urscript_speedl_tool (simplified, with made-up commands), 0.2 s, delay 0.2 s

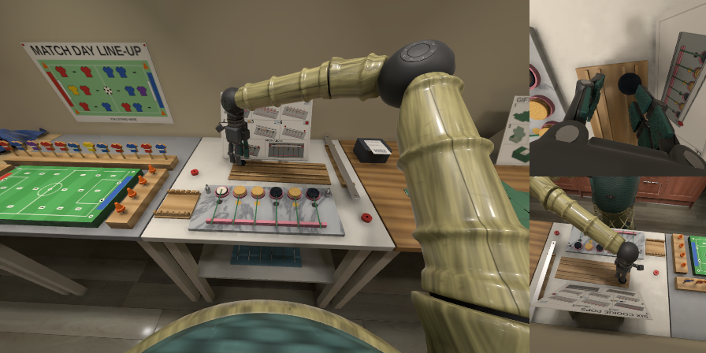R -108 434 632, 0 100 -1, 46 1 89, 52. Camera 503, 0 66 76, 100 0 0

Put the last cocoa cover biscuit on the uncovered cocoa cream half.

speedl(in_tool([0.000, 0.000, 0.000, 0.00, 0.00, 0.00]), a=5)
rq_move(137)
